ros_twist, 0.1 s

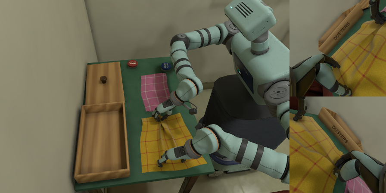R 594 146 11, 2 0 -100, 100 -2 2, 3, tips 15 40 99, 18 55 103, 4 56 103. L 596 342 12, 2 0 -100, -100 2 -2, 63, tips 12 2 104, 18 -66 105, 4 -82 105. Base. Camera 742 627 723, -10 -66 -75, -99 14 0

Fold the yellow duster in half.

right_twist: {linear: {x: -0.001, y: 0.003, z: -0.004}, angular: {x: 0.00, y: 0.00, z: 0.00}}
right_gripper: {position: 0.000}
right_thumb: {thumb_x: 0.001, thumb_y: 0.012, thumb_z: -0.002}
right_index: {index_x: 0.000, index_y: 0.000, index_z: 0.000}
right_middle: {middle_x: 0.000, middle_y: -0.010, middle_z: 0.001}
left_twist: {linear: {x: -0.003, y: 0.000, z: -0.002}, angular: {x: 0.00, y: 0.00, z: 0.00}}
left_gripper: {position: 0.019}
left_thumb: {thumb_x: 0.001, thumb_y: -0.034, thumb_z: -0.010}
left_index: {index_x: -0.005, index_y: 0.022, index_z: -0.005}
left_middle: {middle_x: 0.000, middle_y: 0.024, middle_z: -0.002}
cmd_vel: {linear: {x: 0.000, y: 0.000}, angular: {z: 0.00}}
